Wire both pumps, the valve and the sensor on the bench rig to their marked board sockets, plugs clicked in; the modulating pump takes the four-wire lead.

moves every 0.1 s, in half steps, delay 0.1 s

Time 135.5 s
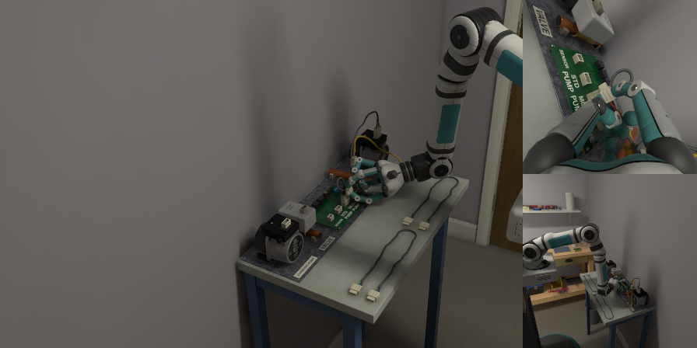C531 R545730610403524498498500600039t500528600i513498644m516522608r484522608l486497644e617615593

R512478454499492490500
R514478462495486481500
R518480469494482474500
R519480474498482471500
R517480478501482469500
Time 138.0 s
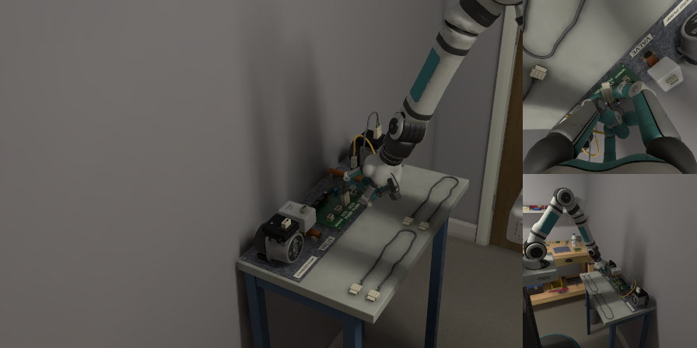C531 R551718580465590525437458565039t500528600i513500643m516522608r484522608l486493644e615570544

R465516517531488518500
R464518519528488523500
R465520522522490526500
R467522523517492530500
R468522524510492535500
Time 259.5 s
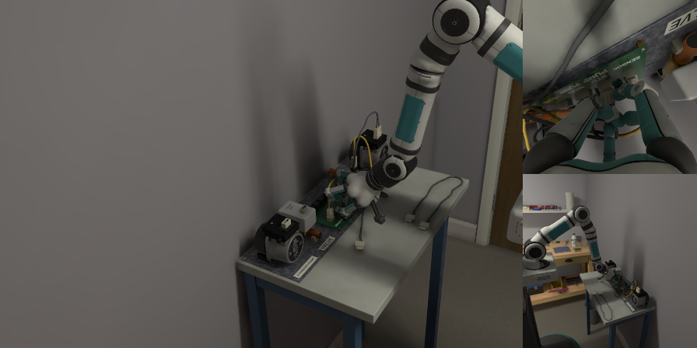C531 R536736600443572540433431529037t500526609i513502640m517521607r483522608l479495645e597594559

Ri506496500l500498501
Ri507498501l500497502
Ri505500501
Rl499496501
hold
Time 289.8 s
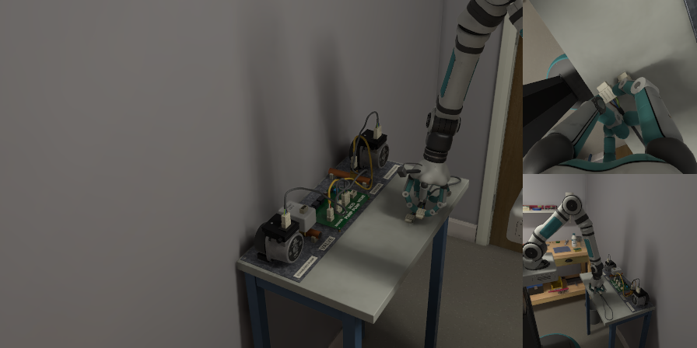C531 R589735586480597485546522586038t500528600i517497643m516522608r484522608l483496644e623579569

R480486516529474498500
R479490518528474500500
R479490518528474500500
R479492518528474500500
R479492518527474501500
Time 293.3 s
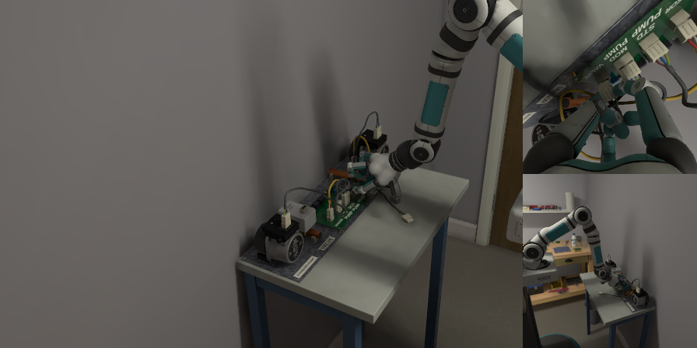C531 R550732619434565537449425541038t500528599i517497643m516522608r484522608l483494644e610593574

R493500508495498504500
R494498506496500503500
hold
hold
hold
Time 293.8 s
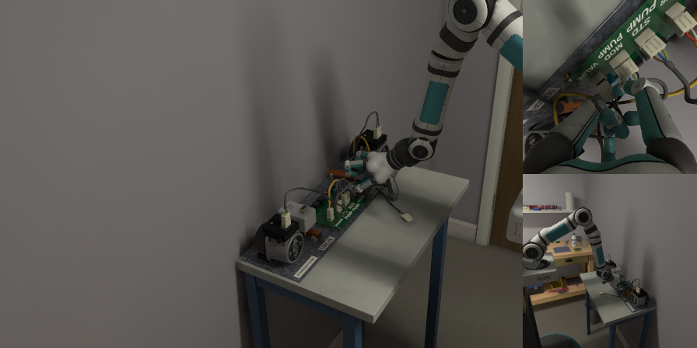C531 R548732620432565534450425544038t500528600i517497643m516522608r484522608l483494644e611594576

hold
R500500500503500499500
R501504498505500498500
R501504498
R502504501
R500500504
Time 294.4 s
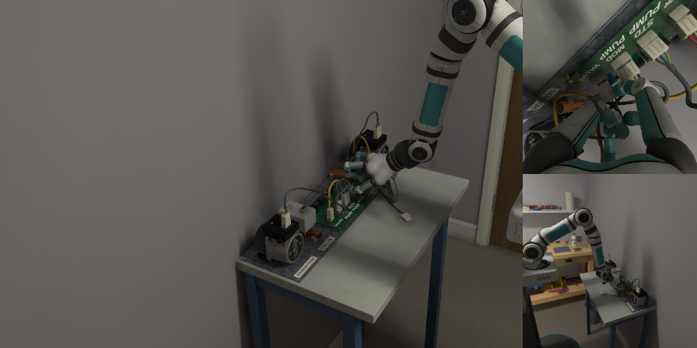C531 R548733620432564535450424542038t500528599i516497643m516522608r484522608l483494644e610595576

R499500506
R499500506
R499500506
R500500504503500502500
R502502501509500505500
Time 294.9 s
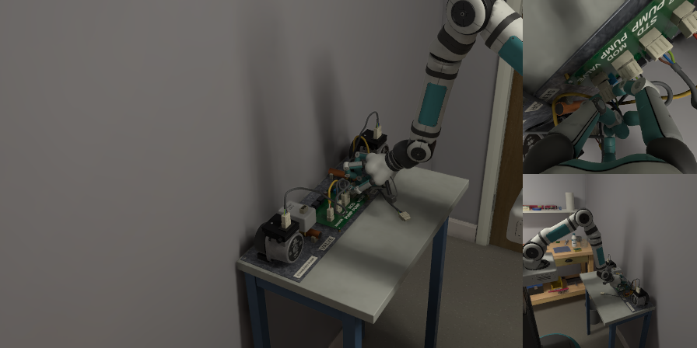C531 R548734621432565535450424542038t500528600i517497643m516522608r484522608l483493644e610596577

R503506495516502509500
R505508491519502511500
R505508491522502510500
R505508491520502509500
R504506493513500505500
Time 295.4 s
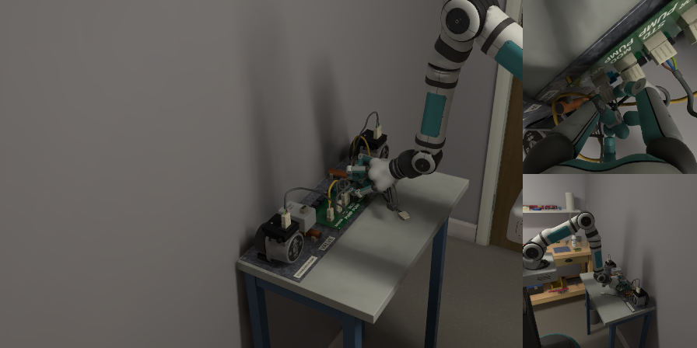C531 R548734621428554544456416531038t500528599i516499642m516522608r484522608l483494644e607601578

Rl513502493
Ri488496495
hold
hold
R501508498
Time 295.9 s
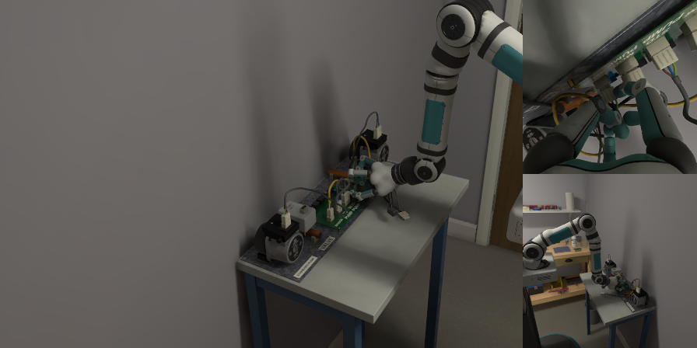C531 R549735620427550547458413526038t500528600i516500642m516522608r484522608l483495644e606603579

R502514497
R502516497
R502516497
R501512498
hold
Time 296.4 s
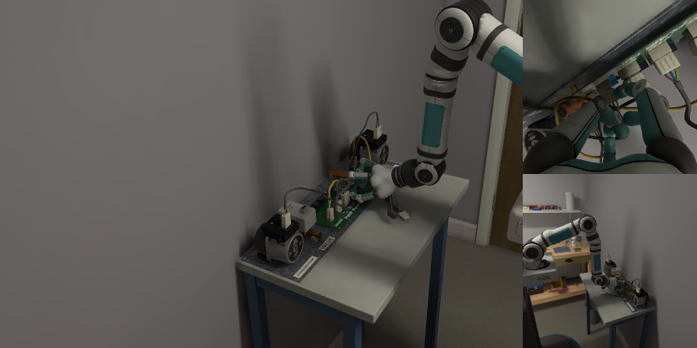C531 R549737620427549547458413526038t500528599i516501642m516522608r484522608l483497643e605605579

R503502499
R502496501
R500496500
R500496500
hold
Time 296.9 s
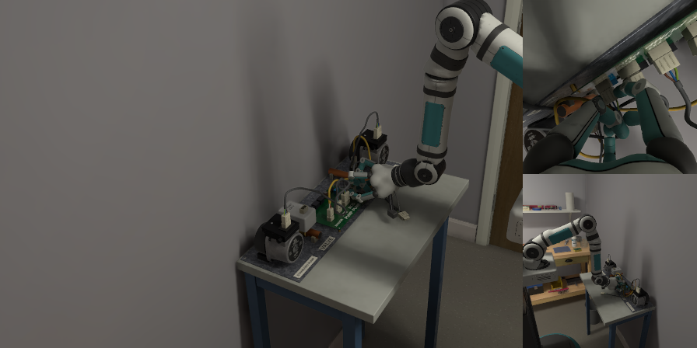C531 R549736620427550547458413526038t500528600i516500642m516522608r484522608l483496643e605605579

hold
hold
Ri506498500l494498499
hold
Rl494498499
R503498499i506498499l494498499
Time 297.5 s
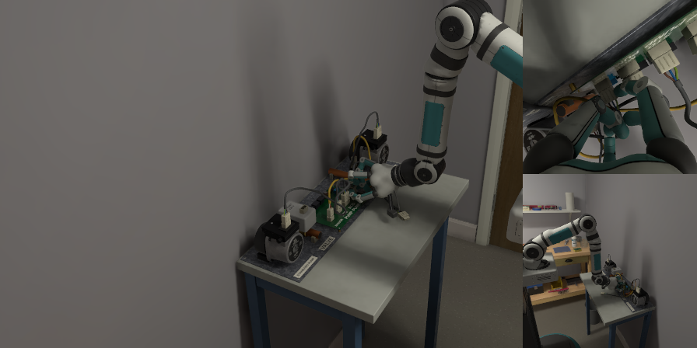C531 R549736620427550547458413526038t500528599i518499641m516522608r484522608l479494642e605604579

Ri506498499l495498501
Ri506498499l497499501
Ri508498500l499500501
Ri509498503
Ri509499504
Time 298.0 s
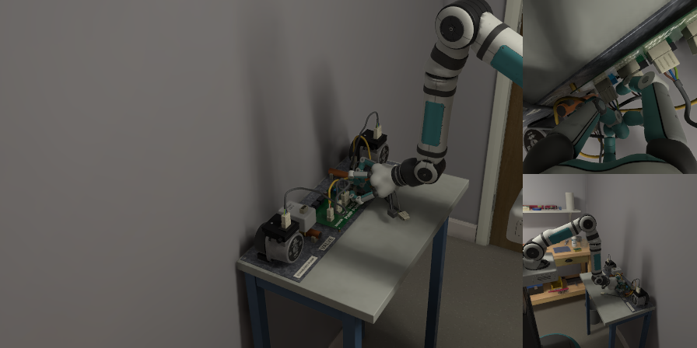C531 R549736620427550547458413526038t500528600i524496639m516522608r484522608l475493642e605604579

Ri504501503
Ri500502502
Ri497503502
Ri495504501
R508496498498506499500
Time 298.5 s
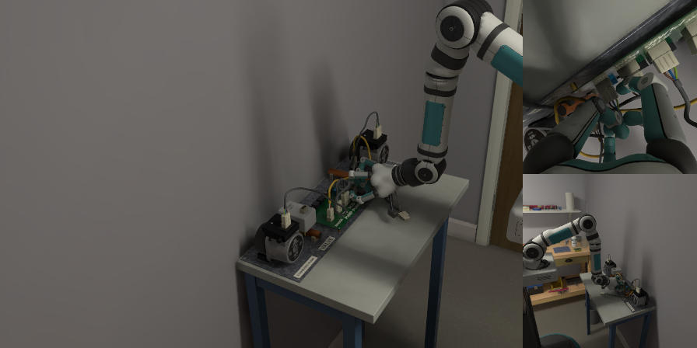C531 R549736619427550547458413526038t500528599i523497641m516522608r484522608l475493642e605604579

R518492492497508498500i499502502
R524488481494506494500i501498502l500500502
R523484476492502489500i500496503l502500502
R514482471492500489500i499496503l503500502
R504482468492500489500i498497502l502500502
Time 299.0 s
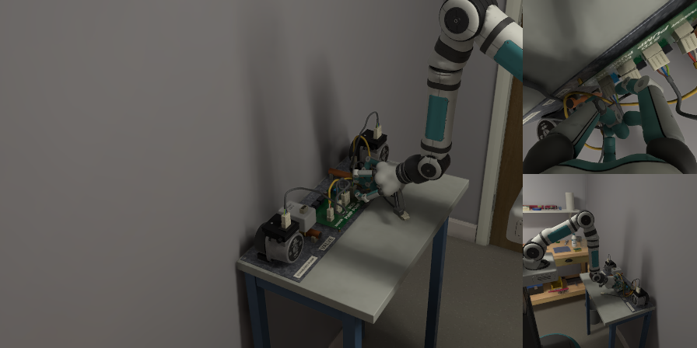C531 R553734616432556547454417532038t500528600i521497644m516522608r484522608l476493644e606599576

R494486467493500492500i499498502
R485488469496500495500
R484492475l500500501
R487494486
R493498492
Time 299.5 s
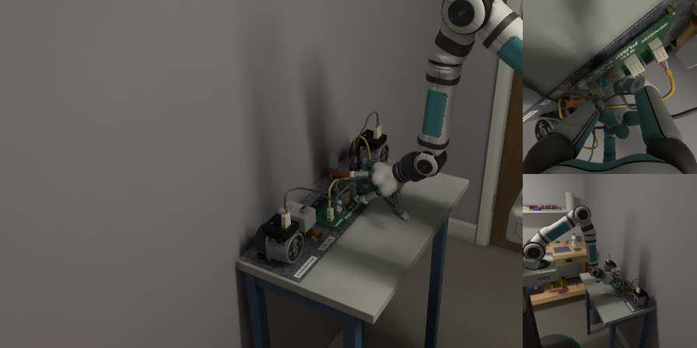C531 R550731608435562545450421535038t500528599i520494646m516522608r484522608l477493646e605592568

hold
hold
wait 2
R495494502507512495500
R486490504512524491500
R477488508514528487500
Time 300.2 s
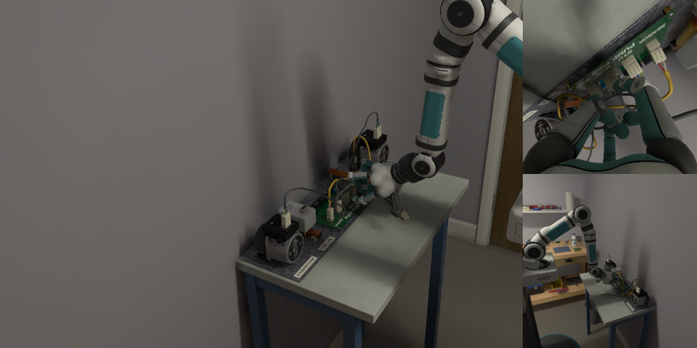C531 R549731607437561548450421535038t500528599i520494646m516522608r484522608l477493647e603592566

R474490513514526487500
R479494513508516493500
R484498512502508497500
R490500510
R494502506
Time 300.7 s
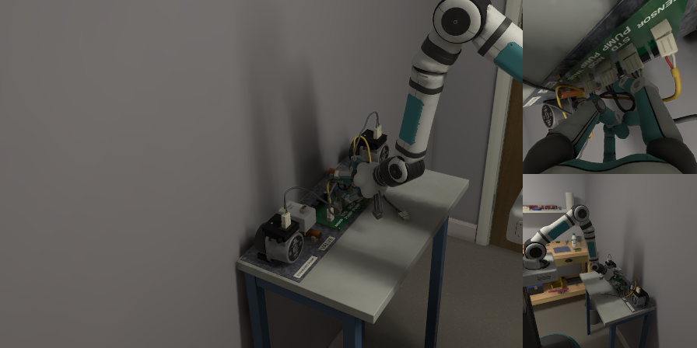C531 R544729611452561563450422537038t500528600i520494646m516522608r484522608l477493647e597592558

R499506502
R504510497
R505512496i499498501
R505516498i499494501
R506518501i499489502
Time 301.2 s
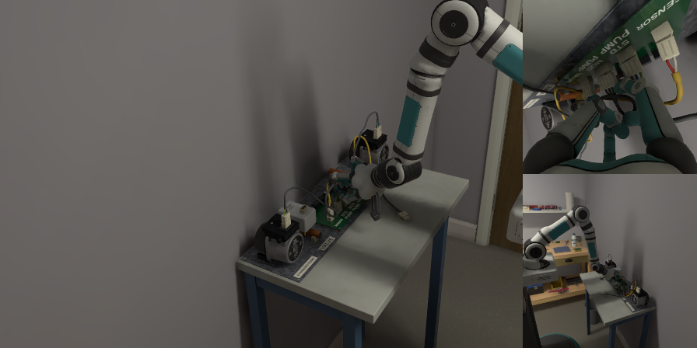C531 R543730611452561563450422538038t500528599i519498646m516522608r484522608l477493647e596594558

R508518502i502488504
Ri504487504
Ri507486505
R504504505i511485506
R503496504i511485506
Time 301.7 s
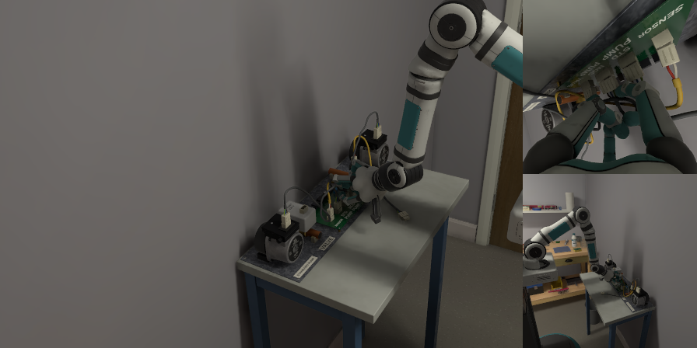C531 R543732610451560563451421537038t500528600i519503645m516522608r484522608l477493647e595596558

R501490503i511485505
R500488500i510485505
R506490494i508486503
R512494486i504487502
R516498479i499489500
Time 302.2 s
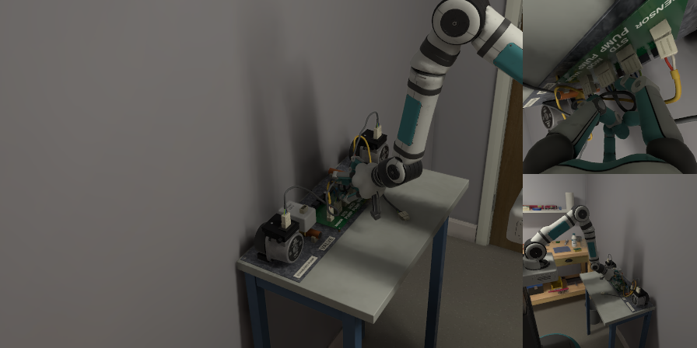C531 R543729610452561563450422538038t500528599i524493649m516522608r484522608l477493647e597593557

R516496475i494503498
R510496469i493509497
R504498468i495510498
R499498477
R498500487i499503499
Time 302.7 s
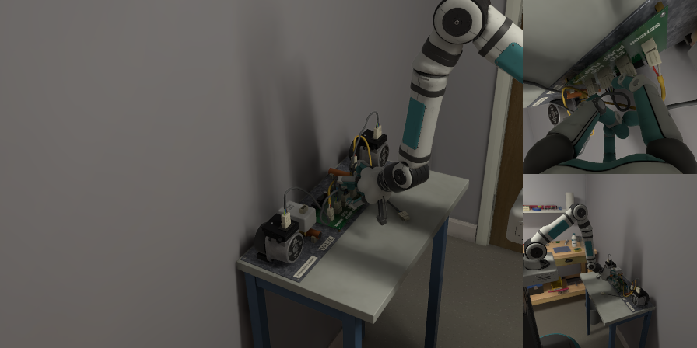C531 R546729603452561563450422538038t500528600i521490647m516522608r484522608l477493647e596591553

R500500496
R503498499
hold
hold
hold
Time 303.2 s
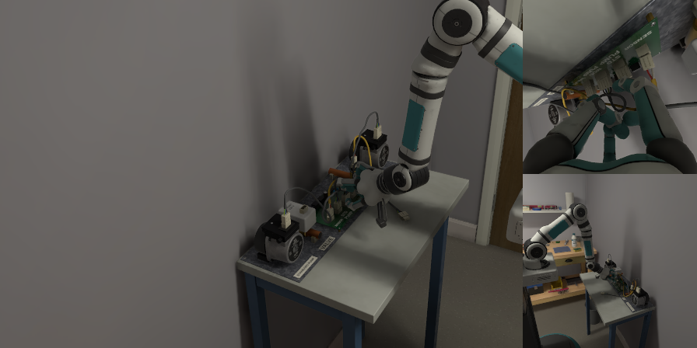C531 R545729601453561563450422538038t500528599i520493646m516522608r484522608l477493647e595591552

hold
hold
R503498502
hold
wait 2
R491498483498508499500
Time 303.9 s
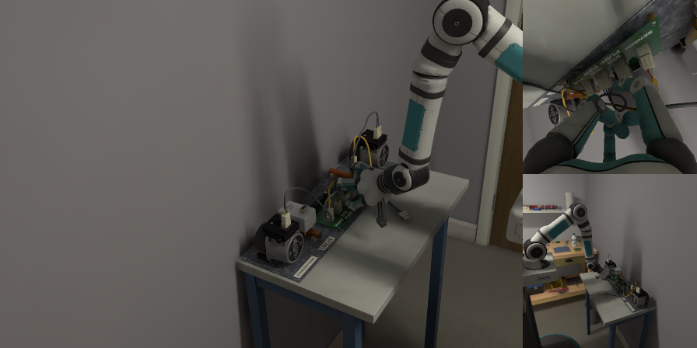C531 R545729601453561563450422538038t500528600i520493646m516522608r484522608l477493647e595591552

R478498465497516498500
R468498459496518500500
R465498464496518500500
R464498478
R466498490
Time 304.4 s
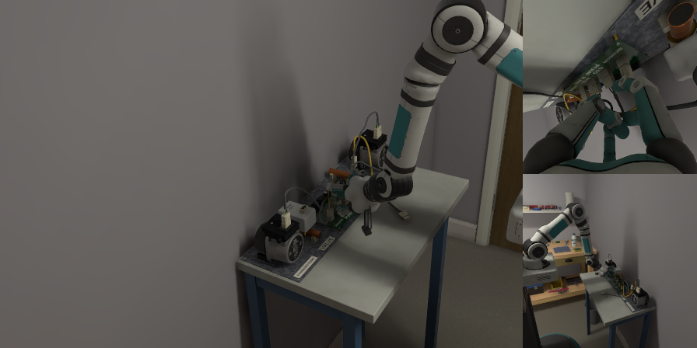C531 R538729593462563567455424547038t500528599i520493646m516522608r484522608l477493647e591592543

R470498504
R476498510499500502500
R485500510
R493500508
R500504500500500500500
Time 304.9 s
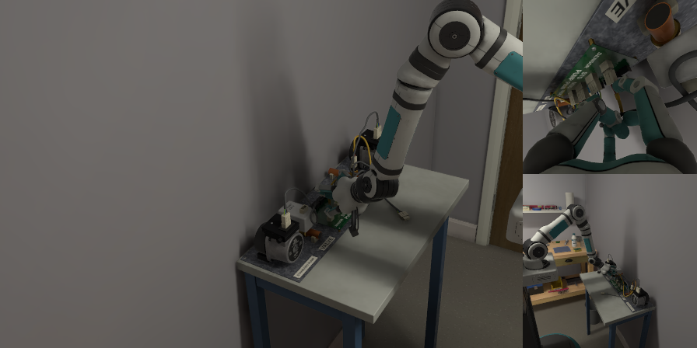C531 R531729594462564567456424547038t500528600i520493646m516522608r484522608l477493647e589594542

R506508494i499501501
R506512494
R506514497i500496502
R507516499i502490503
R508516502i506487505
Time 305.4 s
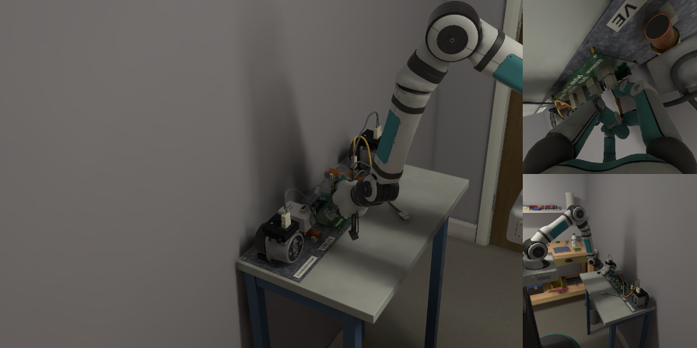C531 R531731593462563567456423547038t500528599i517501645m516522608r484522608l477493647e588595541

R510514503i511485506
Ri511485506
R505504503i511485506
R503496504i511485506
R501490503i511485506
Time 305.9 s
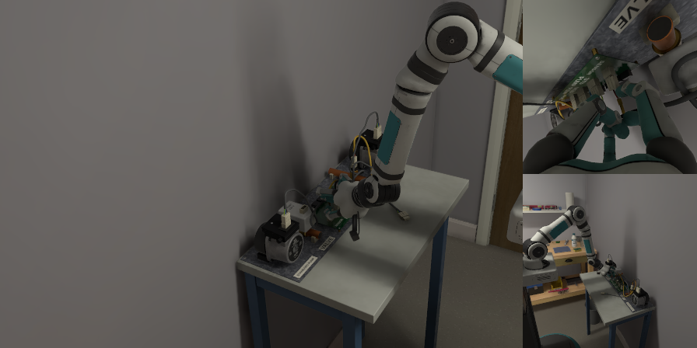C531 R532732593461563567456423547038t500528600i519502645m516522608r484522608l477493647e588596542

R501486498i511485505
R507488492i510485504
R516494488i507486503
R525494489i497498499
R533492491i492506497
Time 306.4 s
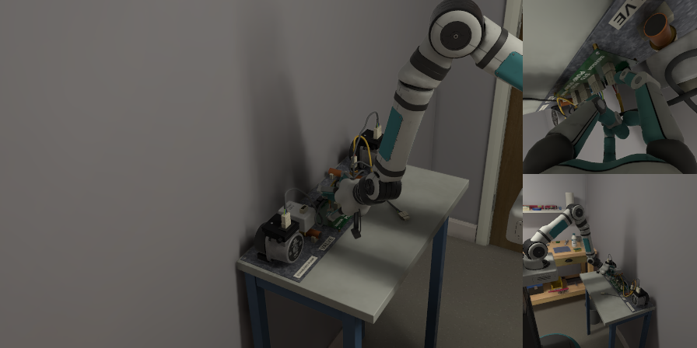C531 R533729591462564567456424547038t500528599i529484650m516522608r484522608l477493647e589593540

R537492495i492509497
R539492499i494507498
R530494501
R517496503i498502499
R508498502
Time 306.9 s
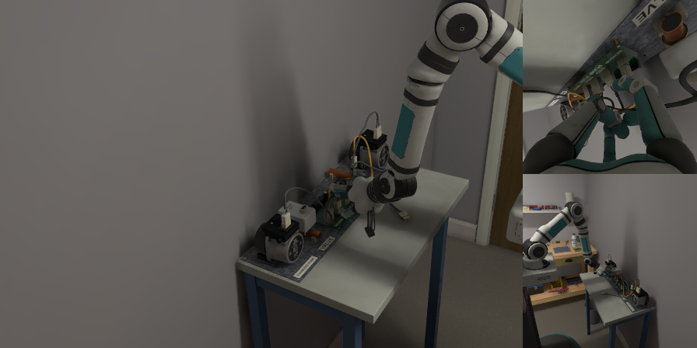C531 R541728590462564567456424547038t500528600i520493647m516522608r484522608l477493647e592590540

hold
hold
R518496505493502501500
R530494512484502500500
R532494516475504500500
R529494514466504499500
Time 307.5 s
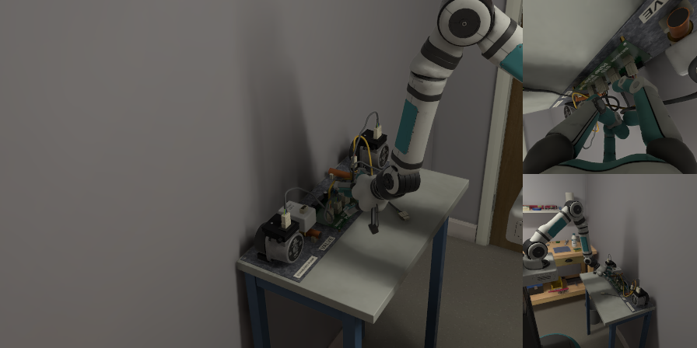C531 R545727591463567564456427552038t500528599i519494647m516522608r484522608l477493647e595587543

R527494513463506500500
R529494514464506498500
R529496514463506496500
R528496516463506496500
R528494516463506496500
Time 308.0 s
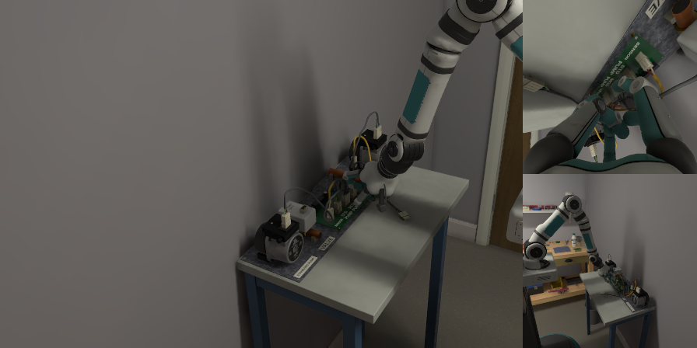C531 R552727594467585540458448575038t500528600i519494647m516522608r484522608l477493647e607579550

R529494514463504493500
R529496514464504491500
R531498515465504489500
R532498516464502487500
R531498515465502485500
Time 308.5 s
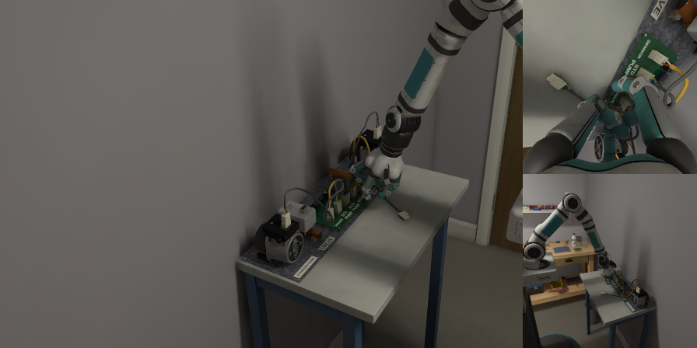C531 R559726597475596511460480589038t500528599i519494647m516522608r484522608l477493647e614578559

R529498514467500481500
R529498514468498480500
R529498514471498479500
R527500513472496477500
R525502512473494475500
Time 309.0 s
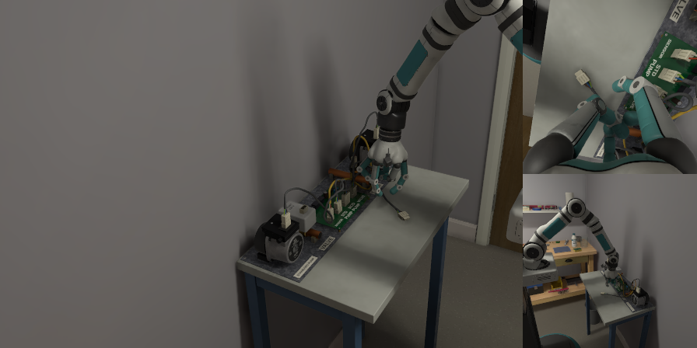C531 R568726601491598480459515590038t500528600i519494647m516522608r484522608l477493647e615583568

R525504512473494474500
R524508511477494471500
R520514509479494472500
R514520503487496481500
R511522501495498493500
